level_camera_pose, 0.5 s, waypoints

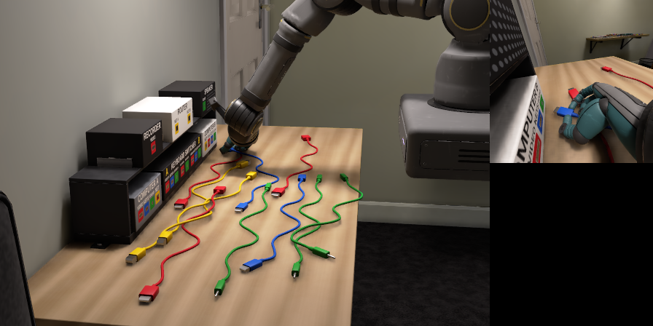R -40 405 1510, -55 67 50, 70 3 72, 5, tips 15 26 90, 16 50 92, 5 37 57. Base. Camera 1165, 0 28 96, 100 1 0
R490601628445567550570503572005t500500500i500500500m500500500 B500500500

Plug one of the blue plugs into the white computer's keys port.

R490596628445567550570503572000t501510496i501490495m501500497
